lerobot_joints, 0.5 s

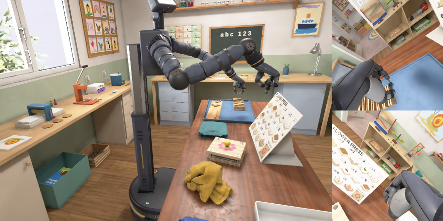R joints 37 60 -17 94 57 -78 12, 577 -446 374, 0 -1 -100, 100 0 0, 0, tips 21 44 80, 17 48 125, 6 43 74, -10 40 66, -22 39 60. L joints 70 45 -94 86 44 -46 57, 627 229 189, 0 0 -100, -100 8 0, 17, tips 15 -25 125, 15 -68 125, 6 -45 64, -10 -42 57, -22 -42 52. Torso joints 873. Base. Camera 218 -1396 629, -10 94 -34, 100 9 -5
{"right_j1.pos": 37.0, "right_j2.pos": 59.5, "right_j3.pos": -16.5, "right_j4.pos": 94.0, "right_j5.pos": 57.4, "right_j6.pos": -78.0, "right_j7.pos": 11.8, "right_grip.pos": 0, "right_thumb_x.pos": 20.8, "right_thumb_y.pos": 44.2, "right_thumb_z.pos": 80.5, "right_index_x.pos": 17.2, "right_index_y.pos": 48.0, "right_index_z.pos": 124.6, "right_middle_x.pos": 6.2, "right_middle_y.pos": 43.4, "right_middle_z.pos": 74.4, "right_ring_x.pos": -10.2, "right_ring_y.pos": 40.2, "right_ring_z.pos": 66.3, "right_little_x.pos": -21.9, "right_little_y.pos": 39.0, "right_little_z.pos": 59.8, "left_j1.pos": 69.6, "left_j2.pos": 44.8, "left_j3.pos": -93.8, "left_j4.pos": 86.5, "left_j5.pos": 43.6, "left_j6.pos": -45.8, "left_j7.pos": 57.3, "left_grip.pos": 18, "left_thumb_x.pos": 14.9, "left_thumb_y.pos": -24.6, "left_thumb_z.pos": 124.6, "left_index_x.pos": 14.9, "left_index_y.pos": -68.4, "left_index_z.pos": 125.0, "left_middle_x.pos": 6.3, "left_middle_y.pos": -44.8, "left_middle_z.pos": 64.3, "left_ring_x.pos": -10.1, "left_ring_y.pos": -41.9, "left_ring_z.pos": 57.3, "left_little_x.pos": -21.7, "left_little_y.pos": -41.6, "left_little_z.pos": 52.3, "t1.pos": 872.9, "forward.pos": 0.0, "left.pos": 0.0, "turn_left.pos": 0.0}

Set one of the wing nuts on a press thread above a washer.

{"right_j1.pos": 38.7, "right_j2.pos": 58.1, "right_j3.pos": -17.7, "right_j4.pos": 91.7, "right_j5.pos": 56.7, "right_j6.pos": -78.2, "right_j7.pos": 10.8, "right_grip.pos": 0, "right_thumb_x.pos": 20.7, "right_thumb_y.pos": 44.1, "right_thumb_z.pos": 80.4, "right_index_x.pos": 16.9, "right_index_y.pos": 47.8, "right_index_z.pos": 124.7, "right_middle_x.pos": 6.1, "right_middle_y.pos": 43.8, "right_middle_z.pos": 74.0, "right_ring_x.pos": -10.4, "right_ring_y.pos": 39.6, "right_ring_z.pos": 67.0, "right_little_x.pos": -21.8, "right_little_y.pos": 39.0, "right_little_z.pos": 59.7, "left_j1.pos": 69.7, "left_j2.pos": 43.4, "left_j3.pos": -94.0, "left_j4.pos": 83.9, "left_j5.pos": 45.0, "left_j6.pos": -45.2, "left_j7.pos": 55.9, "left_grip.pos": 2, "left_thumb_x.pos": 15.2, "left_thumb_y.pos": -31.9, "left_thumb_z.pos": 123.3, "left_index_x.pos": 15.4, "left_index_y.pos": -61.4, "left_index_z.pos": 124.2, "left_middle_x.pos": 6.3, "left_middle_y.pos": -44.9, "left_middle_z.pos": 64.4, "left_ring_x.pos": -10.5, "left_ring_y.pos": -41.4, "left_ring_z.pos": 57.8, "left_little_x.pos": -21.1, "left_little_y.pos": -40.7, "left_little_z.pos": 52.9, "t1.pos": 872.9, "forward.pos": -0.4, "left.pos": -0.1, "turn_left.pos": -15.8}
